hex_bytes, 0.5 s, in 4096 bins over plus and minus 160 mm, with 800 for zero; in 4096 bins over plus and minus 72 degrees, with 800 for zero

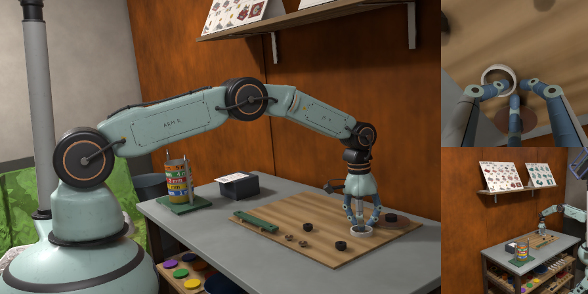R 340 475 1069, 0 100 0, 41 0 91, 22, tips 0 -19 147, 16 9 147, -17 10 146. Base. Camera 498, -2 19 98, 99 12 0

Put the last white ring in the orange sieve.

800800800800800800FFF8008778017A47CB8018507D0801800800800
